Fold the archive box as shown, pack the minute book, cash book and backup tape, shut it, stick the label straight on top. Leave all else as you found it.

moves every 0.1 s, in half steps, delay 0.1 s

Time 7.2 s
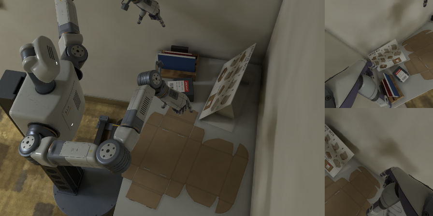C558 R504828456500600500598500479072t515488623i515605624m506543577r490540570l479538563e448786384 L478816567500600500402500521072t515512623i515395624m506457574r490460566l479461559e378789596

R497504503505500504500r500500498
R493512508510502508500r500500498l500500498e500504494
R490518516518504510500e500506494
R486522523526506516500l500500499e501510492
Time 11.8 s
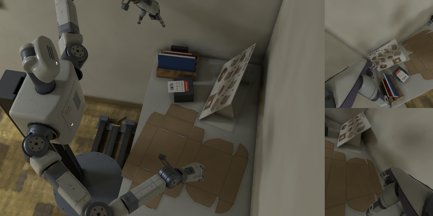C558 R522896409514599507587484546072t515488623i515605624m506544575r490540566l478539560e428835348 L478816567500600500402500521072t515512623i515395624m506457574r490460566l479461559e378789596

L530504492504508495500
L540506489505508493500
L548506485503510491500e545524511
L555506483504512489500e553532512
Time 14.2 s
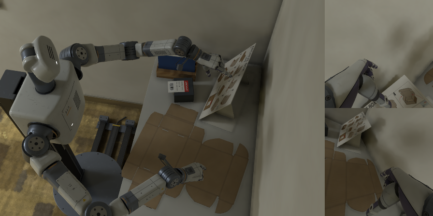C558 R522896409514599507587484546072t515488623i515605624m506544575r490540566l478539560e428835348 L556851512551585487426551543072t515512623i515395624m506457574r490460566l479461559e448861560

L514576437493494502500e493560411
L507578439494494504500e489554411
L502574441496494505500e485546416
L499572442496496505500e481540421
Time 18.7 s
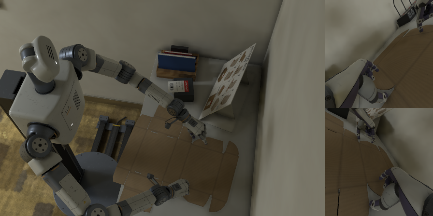C558 R505939407513599508583484554047t514505625i515590626m506544574r490540566l478539560e419855351 L531937474526595481431532565046t513495624i515410626m506457575r490460567l478461560e440877546

R448510492500494500500 L423514490509534512500t503508500e503476541
R447510494500494500500 L423514490508534513500e503480535
R446510492500492500500t502495499 L419516489508534513500t504508499e500482530
R448510492502492501500 L420516491509532512500t505506499
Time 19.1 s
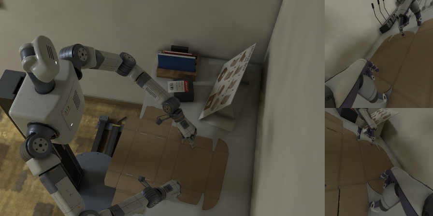C558 R495939406513599509580485558049t514502624i515590626m506544574r490540566l478539560e412855345 L516938472515597483446523581050t512498624i515410626m506457575r490460567l478461560e440872554

R454510492502494501500 L426516493509528512500t506505499
R461510495502496501500t502496500 L441514494506522508500t506504500
R473508497 L461512495502516505500t507503500
R486508497500498500500 L480510497501508504500t506501500
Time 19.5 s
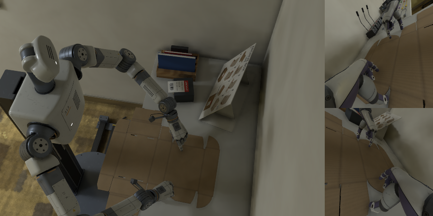C558 R488939405512599509578485560050t514502624i515590626m506544574r490540566l478539560e409854342 L505939471508599486458516590052t514500624i515410626m506457575r490460567l478461560e440871556

R494510498t503497500 Lt506500500
Lt505499501
Rt502498500 Lt505498501
Rt502499500 Le488512498
Lt504497500e474528489
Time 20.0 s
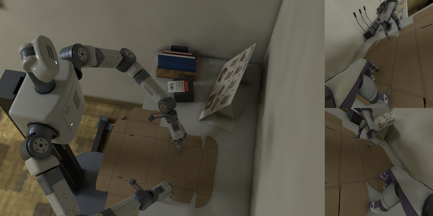C558 R487939405512599509578485561050t515502624i515590626m506544574r490540566l478539560e408854342 L504939471506599486460515591052t515500624i515410626m506457575r490460567l478461560e440870557

Rt502499500 Le462540480
Rt502499500 Lt503496500e458542475
Rt502500500 Le457542470
Lt503496501e459542466
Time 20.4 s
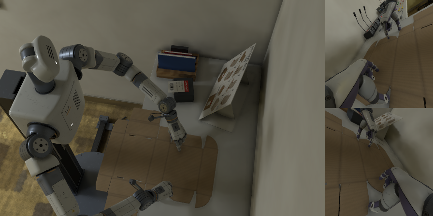C558 R487939405512599509578485561050t515502624i515590626m506544574r490540566l478539560e408854342 L504939471506599486460515591051t516500624i515410626m506457575r490460567l478461560e435877553

Lt502495501e458542462
Rt502500500 Le458540458
Le461534459
Lt501495501
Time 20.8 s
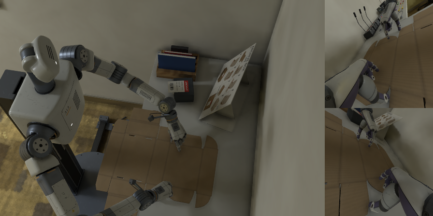C558 R487939405512599509578485561050t515502624i515590626m506544574r490540566l478539560e408854342 L504939471506599486460515591050t516498624i515410626m506457575r490460567l478461560e427884546

Rt502501501
hold
Lt501495500
Rt501501500 Lt501495500
R501504503t501503499i500496494 L499506502t500496499i500504495
R510490514503498499500t501508493i501489483 L505494515498498499500t500491493i500511484
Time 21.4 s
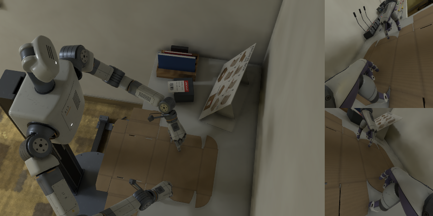C558 R487939405512599509578485561049t515503624i515590625m506544574r490540566l478539560e408854342 L503939471506599487460515590049t516497624i515410626m506457575r490460567l478461560e425886543

R510478533503496499500t501513483i501490483 L508480530496498499500t500488484i501511483
R487472555501492498500i501492489 L503470552491504497500t499491484i501508488
R454478571501490498500t500507489i500497497 L490474564485512495500t500493489i501502496
R429490575501488498500t500502496i500497499 L479484567480518495500t500497496i500502499
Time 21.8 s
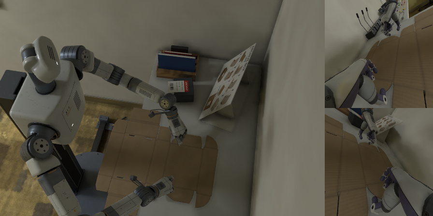C558 R487936411512599510576484563030t517515610i516577608m506544574r490540566l478539560e408855343 L505936476507598484461517590029t516485611i516423608m506457575r490460567l478461560e424885548

R419502573503488499500t499501500 L470496562477522494500t500498499
R418506571503488499500t500502500i501496499m500500499r500500499l500500499 L469502559477524494500t500498499i500503499m500500499r500500499l501500499
R418506571503488499500i500500501m500499500 L472508556479522493500t500500499i500501500l501500500
R418506571503488499500i500501500m500500501l501500500 L476518545481520493500
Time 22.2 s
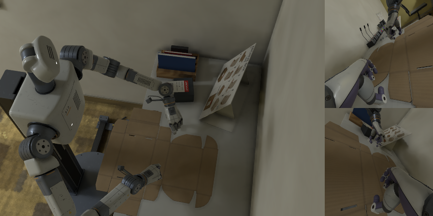C558 R472935426512599512570483569026t516518607i517574607m506544574r490540566l478539560e400863344 L499934489508595468475533591025t516481607i516425607m506457575r490460566l478461560e418883557

R419506569503488499500m500500501e468534518 L482530532486514497500t500500501
R418506571503488499500r500500501e467536520 L491532514t501500500
R418506571503488499500e468538525 L499526502498502499500t500499500
R418506571503488499500e464538530 L499516497
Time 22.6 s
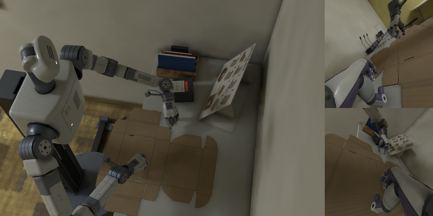C558 R452936443512598515563481575024t517520607i517574607m506543575r490540566l479539560e391873349 L495939496507591458485542589025t517481606i516426607m506457574r490460566l479461560e417884556

R422508566501488498500e466536530
R433518559501490498500e470534532
R448530545501492498500 L500500500
R472536524 Lt500501500
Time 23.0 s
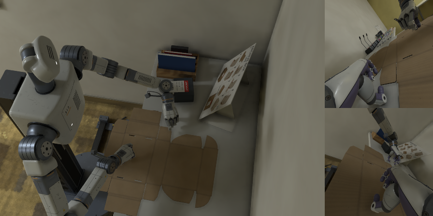C558 R439938455512598516557480580024t517520607i517574607m506543575r490540566l479539560e386878354 L495941496507590458485543589024t516480606i516426607m506457574r490460566l479461560e417884555

R489534507
R500524500
R501514498t500499500 L499500496
L497500480
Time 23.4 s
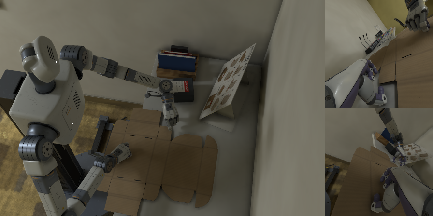C558 R435944458512598517556479580024t516520606i517575607m506543575r490540566l479539560e383881358 L495940496507591458485543589025t516481606i516426607m506457574r490460566l479461560e417884556

L493500466
R501504498 L491500459
R501502498 L490500461
R503494497 L495500477
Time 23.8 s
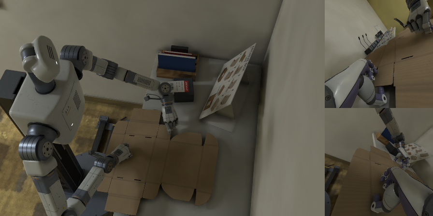C558 R435945458512598517556479581024t516520606i517575607m506543575r490540566l479539560e383881358 L494940489507591458485543589025t516481606i516426607m506457574r490460566l479461560e416885553

R514486496 L498500493
R537480492t500499501 Lt501499500
R560480487
R581486482
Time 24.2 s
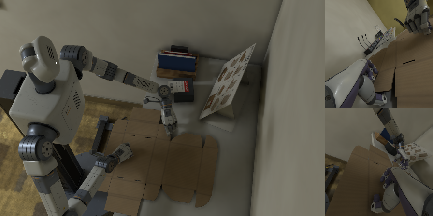C558 R440942457512598517556479580025t517519607i517575607m506543575r490540566l479539560e389879356 L493940487507591458485542589025t517481606i516426607m506457574r490460566l479461560e416886553

R583496480
R569510484t500500499
R543518492
R521520495
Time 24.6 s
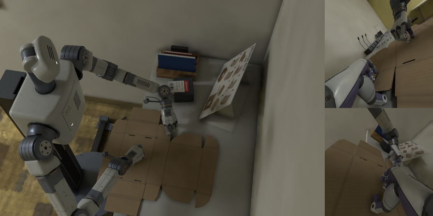C558 R454942454512598517556479581025t517519607i517575607m506543575r490540566l479539560e398875356 L494940487507591458485542589024t517481606i516426607m506457574r490460566l479461560e416886553

R505516498500500500500 L499494497
L499478491502500501500
Rt500500501 L497462480506500502500
R501510498 L492450457510500501500
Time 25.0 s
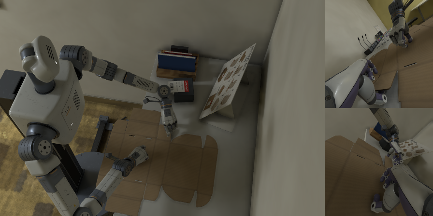C558 R457943453512598517556479581024t517520606i517575607m506543575r490540566l479539560e401875357 L493938486507591458485542589024t517481606i516426607m506457574r490460566l479461560e416885553

Rt500499501 L486448436512500502500
L484460418514500503500
L482484413514500503500
L480510411514500503500
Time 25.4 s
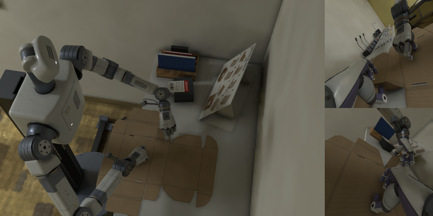C558 R457944453512598516556480581024t517520606i517575607m506543575r490540566l479539560e401875357 L491929475506594466485534593024t517481606i516426607m506457574r490460566l479461560e418884554

L482536418514500503500
Rt499498502 L488558432514500503500e509522439
L491564448514500503500
L495540473t500501500
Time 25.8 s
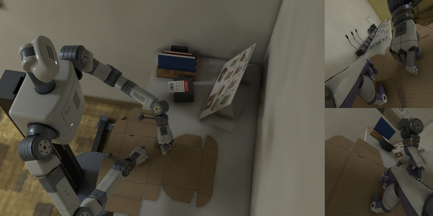C558 R457944453512598516556480581024t517520606i517575607m506543575r490540566l479539560e401875357 L487935458504597476484524596024t517480606i516426607m506457574r490460566l479461560e421888544

L499508496
L504482518496500499500
Rt499498502 L508464537492500497500
L514450558486500497500
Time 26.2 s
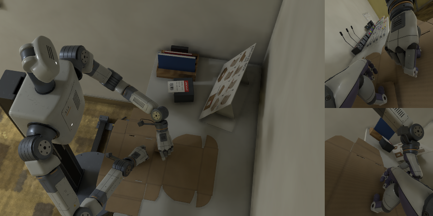C558 R457943453512598517556480581024t517520606i517575607m506543575r490540566l479539560e401875357 L486938456503598479484522596025t517481606i516426607m506457574r490460566l479461560e421889541

Rt499498502 L510446575484500498500
L484458581485500499500t500499500
L453474575490500499500
Rt499497502 L425484563
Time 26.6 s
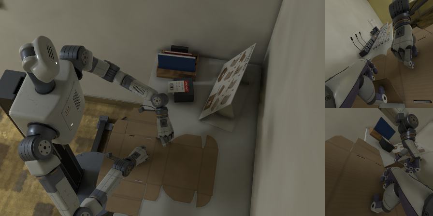C558 R457943453512598517556480581024t516520606i517575607m506543575r490540566l479539560e401875357 L485928472505595469485532594025t517481606i516426607m506457574r490460566l479461560e413884557

L409490553496500501500
L408498550
L411508556496500501500
L415520561496500501500e411464543
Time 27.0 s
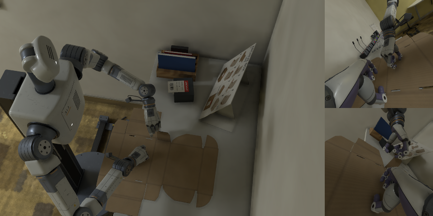C558 R457943453512598517556480581024t516520606i517575607m506543575r490540566l479539560e401875357 L467926483506594466485535593024t517480606i516426607m506457574r490460566l479461560e396878570

Rt500497502 L418528565494502500500
L422530566494502500500
Rt501497502 L424530567494500500500
L424532567494500500500
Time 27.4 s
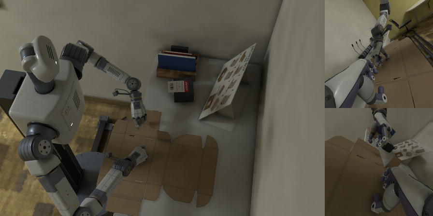C558 R457943453512598517556480581025t516519606i517575607m506543575r490540566l479539560e401875357 L452930495506592462485538591024t517480606i516426607m506457574r490460566l479461560e382872575

L428536560
L444552546498500499500
Rt502497501 L462564525498500499500
L477562494
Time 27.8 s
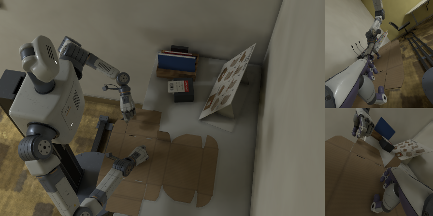C558 R457943453512598517556480581025t516519606i517575607m506543575r490540566l479539560e401875357 L436940508507591459485542590024t517480606i516426607m506457574r490460566l479461560e367868574

L488540468
Rt502497501 L491504459
Rt502497501 L492468463
Rt502497501 L492436468502500501500
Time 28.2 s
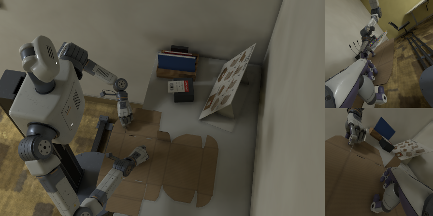C558 R457943453512598516556480581025t517519606i517575607m506543575r490540566l479539560e401875357 L433945502507591458485542590024t517480606i516426607m506457574r490460566l479461560e365870571

L495426466506500502500
L492430451509500503500
Rt503497501 L487444434512500502500
L482466419514500503500
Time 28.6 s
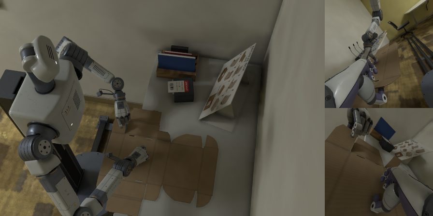C558 R457943453512598516555480581025t517519606i517575607m506543575r490540566l479539560e401875357 L431931494506593463485537592024t517481606i516426607m506457574r490460566l479461560e367865577

L482488413514500503500
L483514416514500503500
L485536423514500503500e487562423
L486556436514500503500e485556421
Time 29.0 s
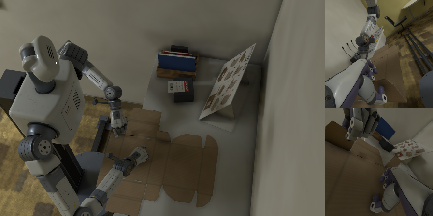C558 R457943453512598516555480581025t518519606i517575607m506543575r490540566l479539560e401874357 L428930479504596472485529595024t517481606i516426607m506457574r490460566l479461560e368872570

L491560452512500502500
L496538475t500501500
R496512501 L498514493
hold
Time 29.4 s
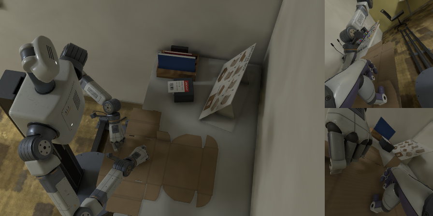C558 R457943453512598516555480581025t518519606i517575607m506543575r490540566l479539560e401874357 L426940469503598479484521597024t517481606i516426607m506457574r490460566l479461560e366881558

hold
L502500501
hold
Rt502497500 L504500501
Lt500499500
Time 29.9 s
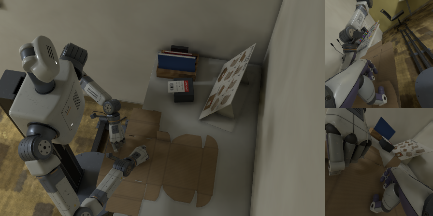C558 R457943453512598516555480581025t518519606i517575607m506543575r490540566l479539560e401874357 L426940469503598479484521597025t517481606i516426607m506457574r490460566l479461560e366881558

Rt503497500
L502502501
Lt501500500
hold
L501494504
L504476514496498499500
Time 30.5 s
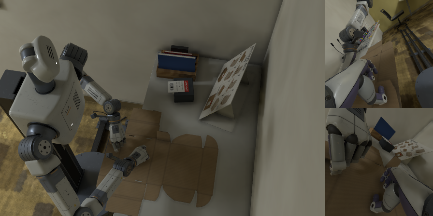C558 R457943453512598516555480581025t518519606i517575607m506543575r490540566l479539560e401874357 L426940469503598479484521597024t517480606i516426607m506457574r490460566l479461560e367881558

Rt503498500 L508458532491498497500
L514446558486498497500e505452570
R494504498 L531450564485498499500t499500500
R493484491502500501500 L561470543490498499500
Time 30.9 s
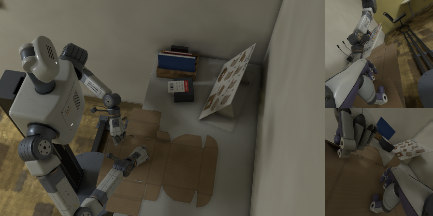C558 R457943453512598516555480581025t518519606i517575607m506543575r490540566l479539560e401875357 L427933475505596474484526595024t518481606i516426607m506457574r490460566l479461560e367875566

R497462478 L577494504496500499500
R507444456505498498500t498500500 L563514459504500501500
R515448433506498496500t497501500 L530526428508500503500
R522470414508498494500t497502500 L493532411510500501500e503558414
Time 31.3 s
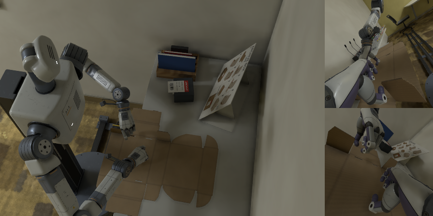C558 R457937449512598518555479581026t521517606i517575607m506543575r490540566l479539560e401870351 L440930477505595471483530594024t517480606i516426607m506457574r490460566l479461560e377877568

R527494404510498495500t498501500 L472536412513500500500e484548412
R533504399511500493500t498501500 L468540423510500501500e481536421
R536504398511500493500 L479542446508500501500
R536504398510500495500 L490542475
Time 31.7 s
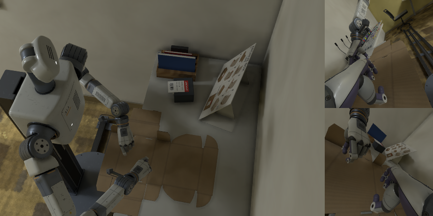C558 R463933427517595525553470579025t517519606i517575607m506543575r490540566l479539560e406849338 L436939459504598478483522596024t517480606i516426607m506457574r490460566l479461560e376889548

R538502397511500493500e546418489 L498534495
R534504397511500493500e527446495 L499524502
R528510408508500494500e513474498 L500512500
R527520423506500496500e507504505 L500508500t500501501
